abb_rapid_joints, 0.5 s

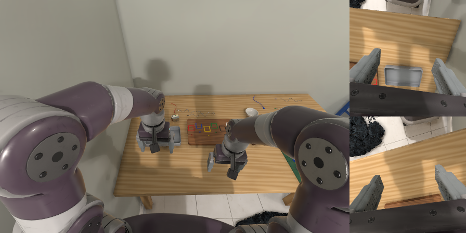R joints -6 -4 15 130 0 39 6, 310 -161 217, 0 0 -100, 0 100 0, 94. L joints -20 3 1 121 0 55 20, 339 91 286, 0 0 -100, 0 100 0, 94. Torso joints 718. Base. Camera 21 6 776, 70 4 -71, 6 -100 0
T_ROB_R: MoveAbsJ [-6.2,-3.8,15.1,129.6,0.0,39.1,6.2], vmax, fine, tool0;
T_ROB_R: g_MoveTo 94.0;
T_ROB_L: MoveAbsJ [-19.6,2.7,1.5,120.7,0.1,55.1,19.5], vmax, fine, tool0;
T_ROB_L: g_MoveTo 94.0;
Set_torso [718.2];
Set_base [0.0,0.0,0.0];

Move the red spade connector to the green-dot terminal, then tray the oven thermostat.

T_ROB_R: MoveAbsJ [-6.5,-4.8,15.1,130.5,0.0,39.0,6.5], vmax, fine, tool0;
T_ROB_L: MoveAbsJ [-19.8,1.8,1.4,121.6,0.0,55.0,19.7], vmax, fine, tool0;
Set_base [109.4,-6.5,-10.2];
